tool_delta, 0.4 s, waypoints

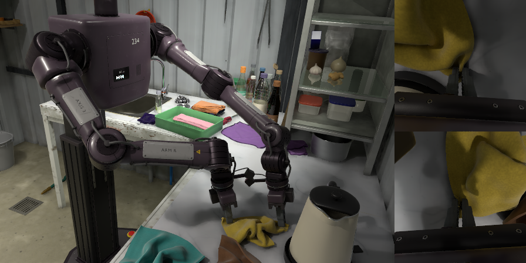R 133 658 775, 22 97 -6, 17 -10 -98, 6. L 303 659 769, 21 96 -20, 40 10 91, 5. Camera 676, 2 42 91, 100 -5 0

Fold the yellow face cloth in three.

R498502502500500500501 L500499500500500500501
